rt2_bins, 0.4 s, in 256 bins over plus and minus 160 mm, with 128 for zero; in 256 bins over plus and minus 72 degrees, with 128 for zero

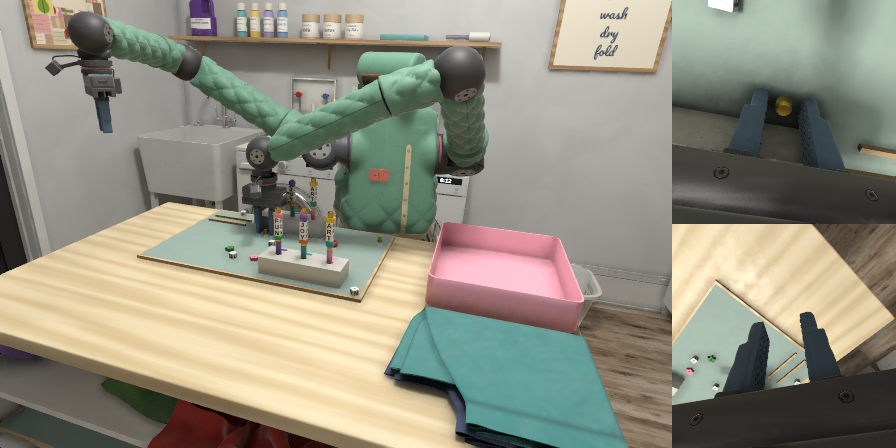R 519 -738 1150, 0 0 -100, -77 -64 0, 28. L 470 -365 882, 0 0 -100, -27 -96 0, 27. Camera 1542 -135 1322, -93 -3 -36, -5 100 3

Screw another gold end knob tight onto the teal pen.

0 128 128 128 128 128 128 190 128 128 128 128 128 128 236
